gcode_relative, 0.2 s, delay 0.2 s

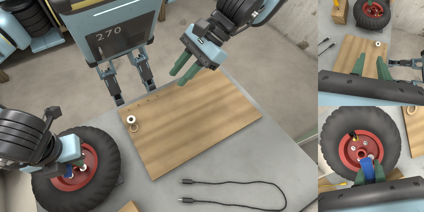R 473 -304 141, 1 2 -100, 21 98 2, 17. L 426 38 234, 0 -67 -74, -100 0 0, 30. Base. Camera 675 -144 620, -44 21 -87, 48 87 -3

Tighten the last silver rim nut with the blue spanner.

T1 G91 G1 X-0.1 Y-0.6 Z-1.4 A-0.1 B0.0 C-17.2 S0.0
